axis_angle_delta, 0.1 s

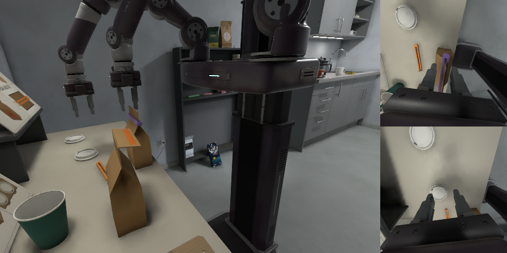R 494 -358 947, 0 0 -100, -99 -16 0, 47. L 347 -178 985, 0 -1 -100, -100 4 0, 35. Base. Camera 474 491 1127, -46 -82 -33, -87 50 -3

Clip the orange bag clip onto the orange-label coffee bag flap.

right position: 0.0 0.0 0.0
left position: 0.9 0.8 2.5; rotation: 0.05 -0.01 -1.00 10.5
base: 0.0 0.0 0.0
